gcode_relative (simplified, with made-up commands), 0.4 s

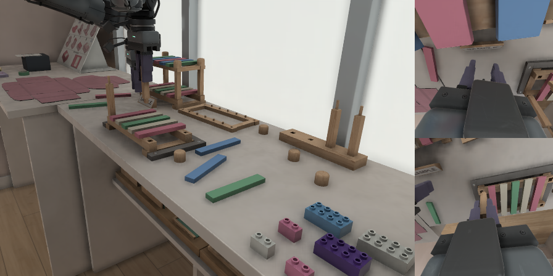R 284 102 134, 0 0 -100, 0 -100 0, 15. L 342 270 66, 0 0 -100, -26 -97 0, 38. Base. Camera -133 -715 308, 58 73 -36, 79 -61 2

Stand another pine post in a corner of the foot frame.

T1 G91 G1 X-4.4 Y7.6 Z-16.7 A0.0 B0.0 C0.0 S0.2
